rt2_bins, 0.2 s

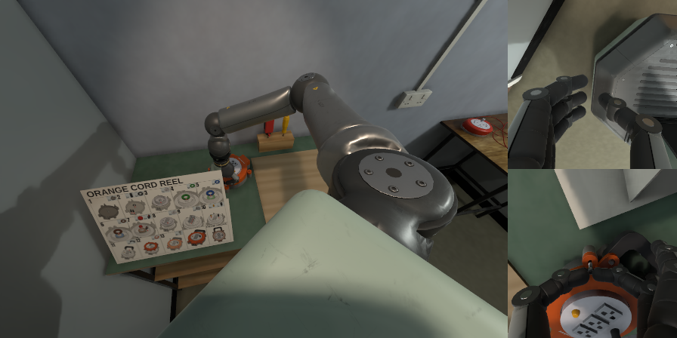R 510 -289 864, 2 3 -100, 77 63 3, 2, tips 0 -13 129, 23 78 145, 0 8 131, -23 78 145. L 121 283 435, 1 -1 -100, 1 -100 1, 13, tips 0 17 145, 23 -15 147, 0 -15 147, -23 -15 147. Base. Head -46 52. Camera 106 -54 1539, 43 -44 -79, -72 -70 0

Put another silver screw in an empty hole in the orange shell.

0 128 128 125 128 128 128 254 128 128 128 128 128 128 128 128 128 128 128 128 128 128 128 128 128 128 227 128 128 128 128 128 128 128 128 128 128 128 128 128 128 128 128 128
